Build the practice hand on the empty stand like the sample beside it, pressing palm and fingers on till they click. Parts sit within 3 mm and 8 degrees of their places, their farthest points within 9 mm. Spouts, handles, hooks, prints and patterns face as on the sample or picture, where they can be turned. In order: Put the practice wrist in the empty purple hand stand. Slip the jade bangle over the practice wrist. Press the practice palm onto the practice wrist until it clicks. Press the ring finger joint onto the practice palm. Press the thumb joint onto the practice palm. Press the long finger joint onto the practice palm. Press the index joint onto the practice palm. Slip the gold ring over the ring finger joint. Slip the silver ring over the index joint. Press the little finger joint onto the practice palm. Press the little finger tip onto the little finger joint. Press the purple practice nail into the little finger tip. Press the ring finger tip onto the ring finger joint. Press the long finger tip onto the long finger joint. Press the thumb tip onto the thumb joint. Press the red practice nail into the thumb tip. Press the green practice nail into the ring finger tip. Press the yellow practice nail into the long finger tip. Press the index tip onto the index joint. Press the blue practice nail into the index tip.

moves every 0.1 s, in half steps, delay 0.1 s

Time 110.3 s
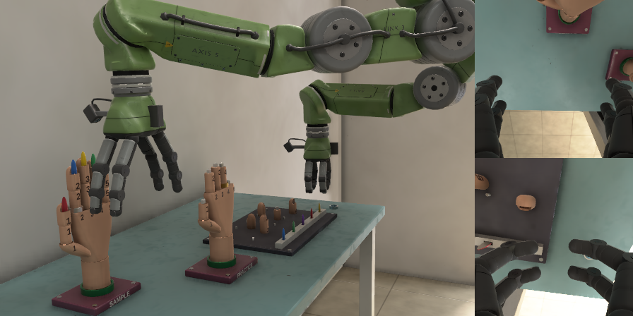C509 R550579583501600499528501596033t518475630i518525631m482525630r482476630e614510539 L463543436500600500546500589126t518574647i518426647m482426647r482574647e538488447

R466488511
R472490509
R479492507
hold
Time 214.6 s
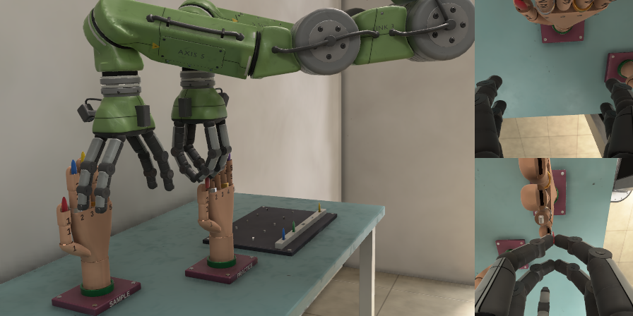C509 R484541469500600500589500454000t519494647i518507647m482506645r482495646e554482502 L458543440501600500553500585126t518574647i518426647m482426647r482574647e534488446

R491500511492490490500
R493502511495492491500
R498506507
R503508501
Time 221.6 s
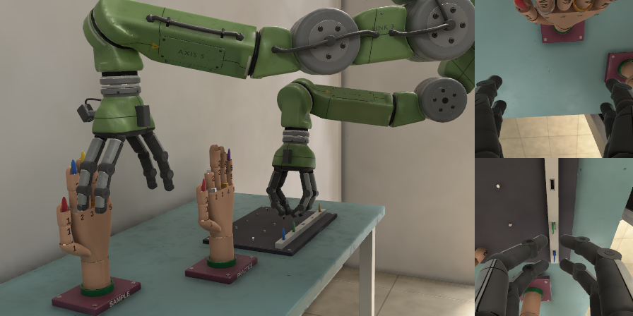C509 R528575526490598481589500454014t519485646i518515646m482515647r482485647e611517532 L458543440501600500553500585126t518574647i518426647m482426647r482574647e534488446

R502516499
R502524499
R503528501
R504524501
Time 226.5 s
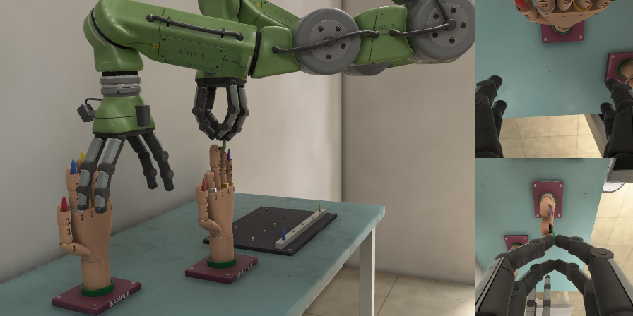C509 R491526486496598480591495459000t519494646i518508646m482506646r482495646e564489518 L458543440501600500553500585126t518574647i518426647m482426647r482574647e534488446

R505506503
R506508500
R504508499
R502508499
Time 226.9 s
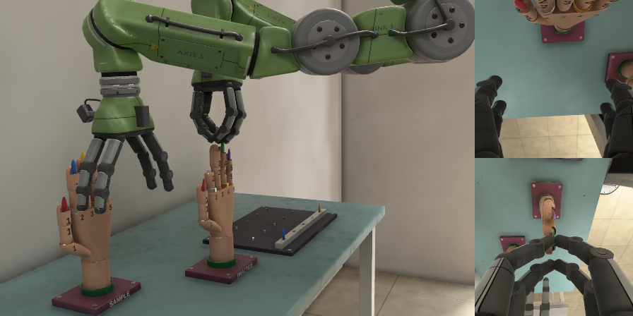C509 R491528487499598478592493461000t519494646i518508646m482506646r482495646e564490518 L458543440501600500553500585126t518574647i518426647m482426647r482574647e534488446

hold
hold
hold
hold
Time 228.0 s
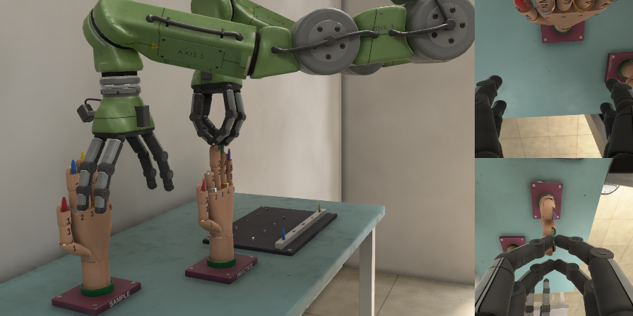C509 R491528486499598478592493461000t519494646i518508646m482506646r482495646e563490518 L458543440501600500553500585126t518574647i518426647m482426647r482574647e534488446

Rm500502500r500498500
Rt500499500i500502500m500503500r500498500
Rt500498500i500502500r500498500
Rt500497500i500503500m500502500r500498500
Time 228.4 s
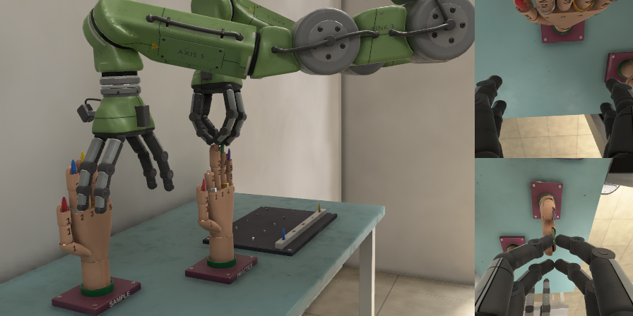C509 R491528486499598478592493461001t519493646i518510646m482508647r482493647e563490518 L458543440501600500553500585126t518574647i518426647m482426647r482574647e534488446

Rt500498500
Ri500501500
Rt500499500i500499500m500502500r500497500
Ri500499500
R504494501501500504500t500498500
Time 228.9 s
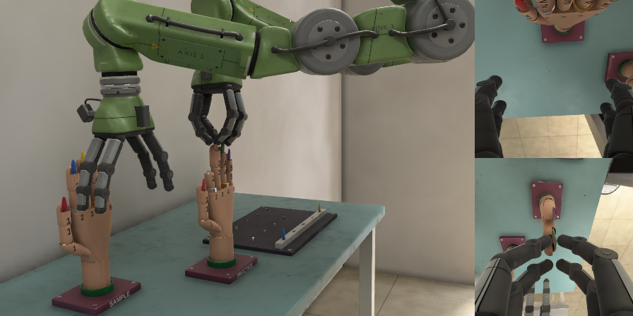C509 R491528486499598478592493461006t519490646i518512646m482510647r482491647e563490518 L458543440501600500553500585126t518574647i518426647m482426647r482574647e534488446

R506486500502500508500
R506480498503500509500
R506478498503500509500
R504484499t500500501i500501500
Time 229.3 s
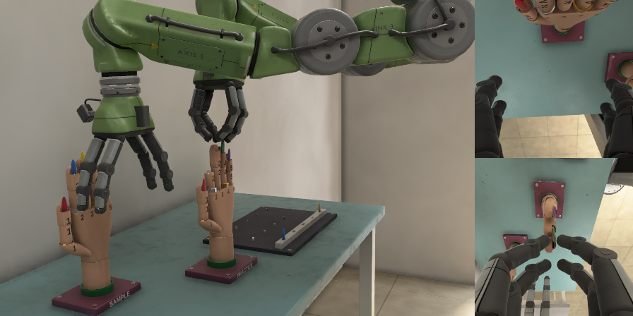C509 R491526486495598480592497461007t519488646i518511646m482512647r482488647e565490518 L458543440501600500553500585126t518574647i518426647m482426647r482574647e534488446

hold
hold
Rt500502500i500499500m500498500r500502500
R503498501t500506500i500495500m500495500r500505500
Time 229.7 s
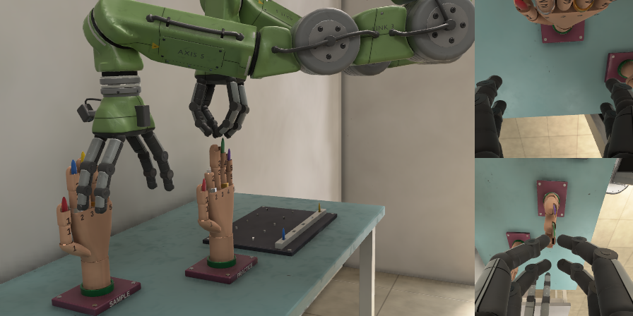C509 R491524486492598481592500461008t519488647i518512646m482512647r482488647e566490518 L458543440501600500553500585126t518574647i518426647m482426647r482574647e534488446

R503498501501500502500
Rt500506500i500495500m500495500r500505500
R504498501i500495500m500496500r500504500
R504502501t500504498i500495498m500495498r500505498
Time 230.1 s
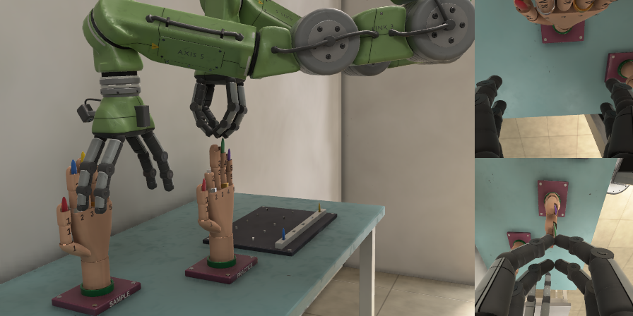C509 R491524486492598481592500461000t519494647i518508647m482508647r482493647e566490518 L458543440501600500553500585126t518574647i518426647m482426647r482574647e534488446

R503508501t500506498i500492497m500492497r500508497
R503510501t500505498i500494497m500494497r500506497
R503510501t500505498i500494498m500493497r500507497
R504512501t500505498i500492497m500491496r500510496
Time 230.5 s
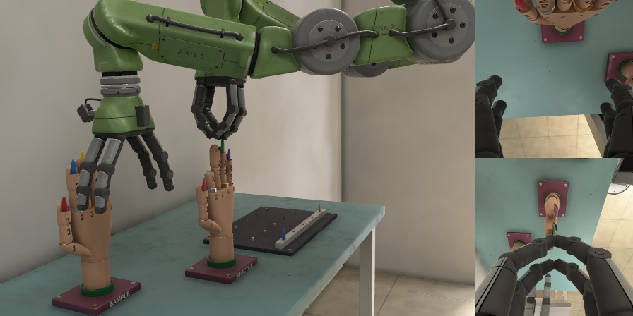C509 R491525486491598481592501461000t519497646i518505646m482506647r482494647e566491518 L458543440501600500553500585126t518574647i518426647m482426647r482574647e534488446

R504512501
R504510501
hold
hold
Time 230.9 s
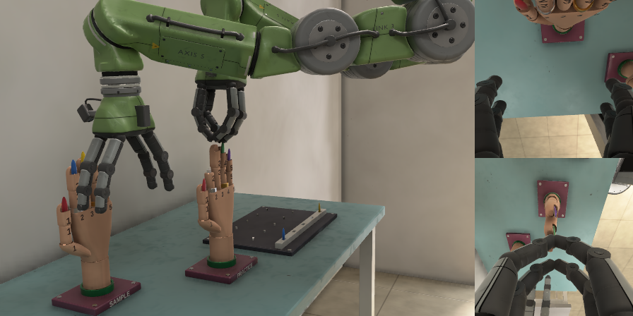C509 R491527486491598481592501461000t519497646i518505646m482506647r482495647e566492518 L458543440501600500553500585126t518574647i518426647m482426647r482574647e534488446

R505494503i500494497r500508496
R506482506t500499499i500499499m500497498r500502498
R521478525502500499500t500492499i500506500m500505499r500495499
R538484546504502499500t500489500i500509501m500509500r500491500
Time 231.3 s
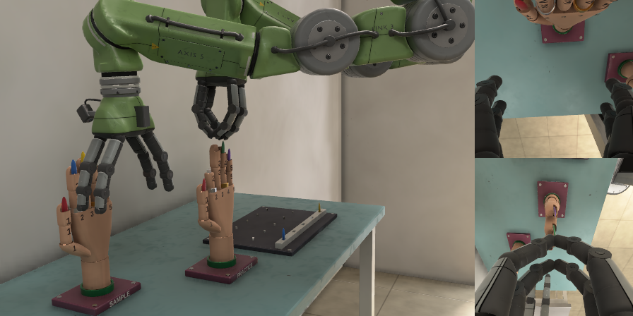C509 R491525487492598481592500461000t519495647i518506646m482506646r482494647e566491518 L458543440501600500553500585126t518574647i518426647m482426647r482574647e534488446

R556504568504502499500
R566522579505502496500
R568534585505502496500
R565540584505502496500i500501500
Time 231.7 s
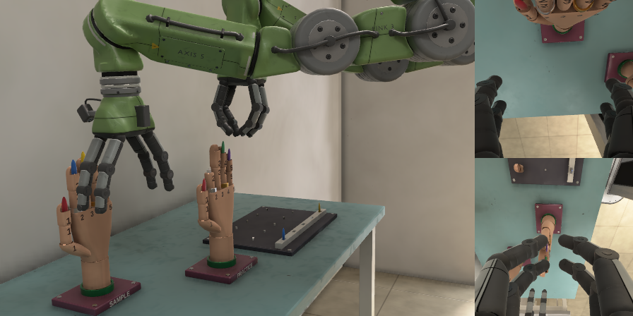C509 R503527501492598484591501459013t519485647i518514647m482515647r482486647e576494524 L458543440501600500553499585126t518574647i518426647m482426647r482574647e534488446

R565546582507502496500
R562548581507502496500
R562550579507502496500
R562554579507502496500
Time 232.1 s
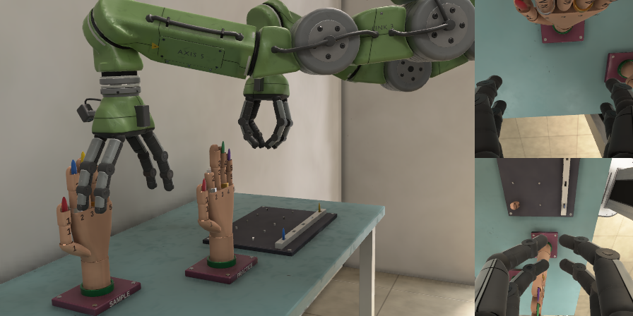C509 R515536518494599488591500458013t519485647i518515647m482515647r482485647e590499530 L458543440501600500553499585126t518574647i518426647m482426647r482574647e534488446

R560556579
R557558576506500498500
R556562574508502498500
R553564573508502498500
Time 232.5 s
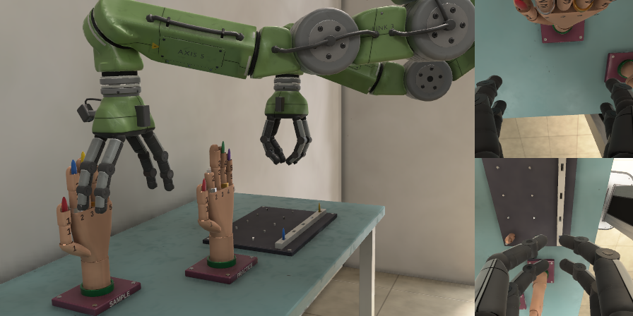C509 R527548534496600491590500457013t519485647i518515647m482515647r482485647e603505533 L458543440501600500553500585126t518574647i518426647m482426647r482574647e534488446

R552566574507502496500
R552568574507502496500
R551566572508502498500
R549566572508502498500e529512493
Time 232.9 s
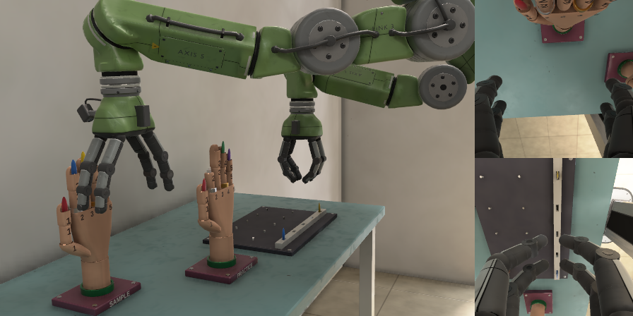C509 R538562550498600496590500456014t519485647i518515647m482515647r482485647e612510533 L458543440501600500553500585126t518574647i518426647m482426647r482574647e534488446

R546560569506502498500e521508493
R541552562506502498500
R531538544
R518522528
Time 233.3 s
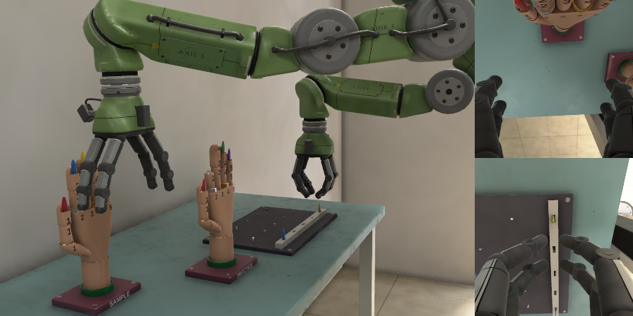C509 R547575563500600499589500455014t519485647i518515647m482515647r482485647e617512531 L458543440501600500553500585126t518574647i518426647m482426647r482574647e534488446

R509510514
R503502503502500499500
R502498499
hold
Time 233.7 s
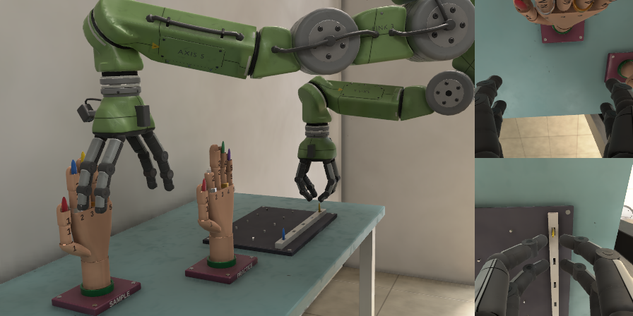C509 R548577566500600500589500455014t519485647i518515647m482515647r482485647e617513531 L458543440501600500553500585126t518574647i518426647m482426647r482574647e534488446

hold
R502506499
R501514497
R501524497
R501528497
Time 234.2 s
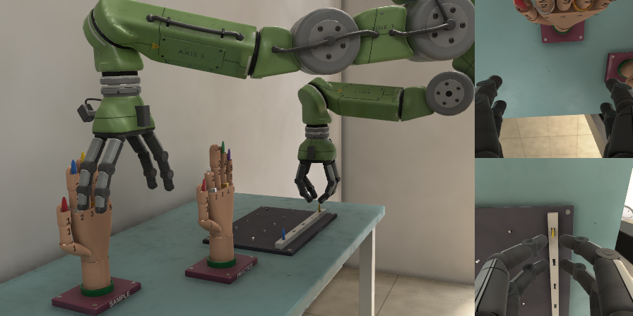C509 R548578566500600500589500454014t519485647i518515647m482515647r482485647e617513531 L458543440501600500553500585126t518574647i518426647m482426647r482574647e534488446

R502524499
R502516499
hold
hold
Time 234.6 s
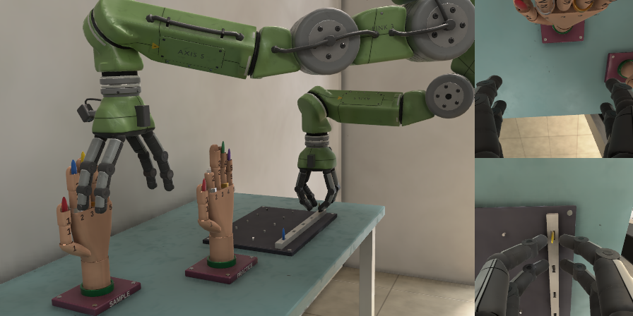C509 R548583565500600500589500455014t519485647i518515647m482515647r482485647e617515531 L458543440501600500553500585126t518574647i518426647m482426647r482574647e534488446

hold
Rt500506500i500494500m500495500r500505500
hold
Rm500495500r500505500
Rt500506500i500494500m500495500r500506500
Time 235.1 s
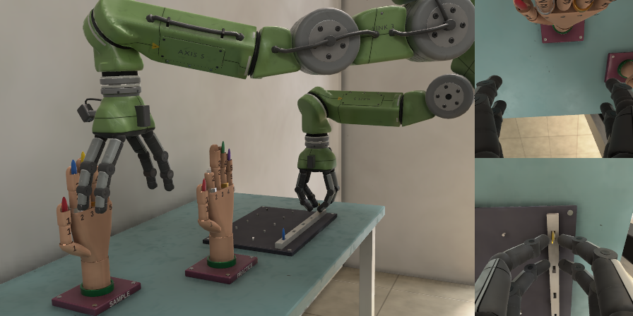C509 R548583565500600500589500455006t519489647i518511647m482512647r482488647e617515531 L458543440501600500553500585126t518574647i518426647m482426647r482574647e534488446

Rt500505500i500494500m500495500r500506500
Rm500495500
Rt500503498i500495497m500497498r500503498
Rt500506497i500490495m500493496r500507496
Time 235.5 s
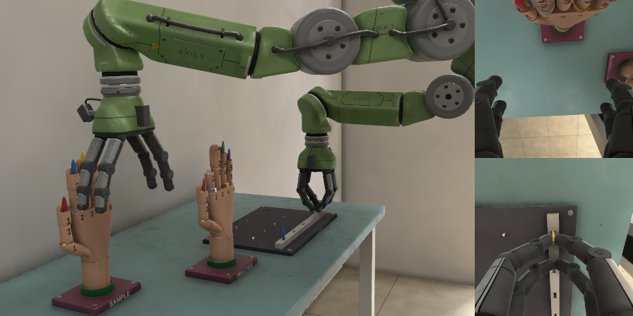C509 R548583565500600500589500455000t519493648i518508648m482508647r482493647e617515531 L458543440501600500553500585126t518574647i518426647m482426647r482574647e534488446

Rt500510494i500485492m500488493r500512493
hold
R503496501i500485493m500488495r500512494
R503486501
R501476497
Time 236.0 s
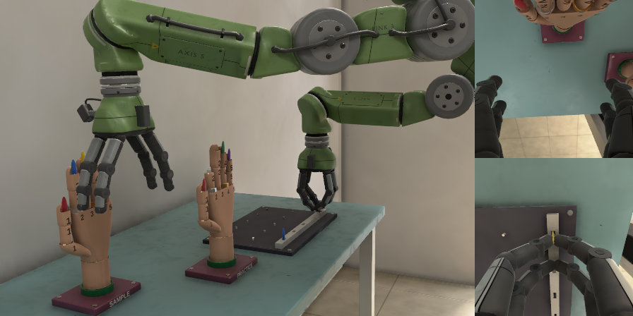C509 R548583566500600500589500455000t519494646i518507647m482506645r482495646e617515531 L458543440501600500553500585126t518574647i518426647m482426647r482574647e534488446

R498466494
R491458480
R476450458500502500500
R462444437
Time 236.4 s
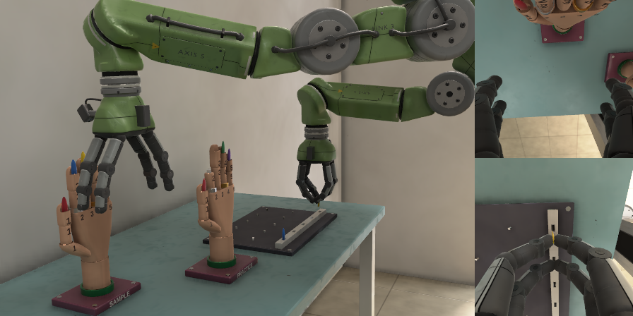C509 R547576564500600500589500455000t519494646i518507647m482506646r482495646e617513531 L458543440501600500553500585126t518574647i518426647m482426647r482574647e534488446

R455442422
R452440417
R451440415
R453440414
